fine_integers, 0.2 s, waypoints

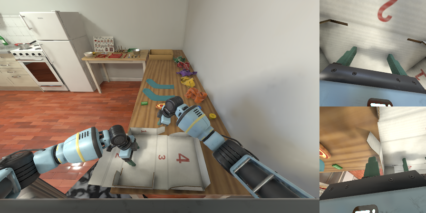R 561 1 103, 17 36 -92, -99 7 -15, 0. L 393 140 17, -1 -25 -97, 100 -5 0, 89. Base. Head 0 41. Camera 113 -1 638, 75 0 -66, 0 -100 0
56105,118,10276,-18998,19876,2067,0,39316,14026,1687,21455,20336,-2678,8943,0,0,0,-10,7202

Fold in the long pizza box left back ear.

59212,-2179,4438,-19353,20237,2936,18,39222,14126,816,21443,20348,-2621,8942,-3,-1,-4,-146,7385
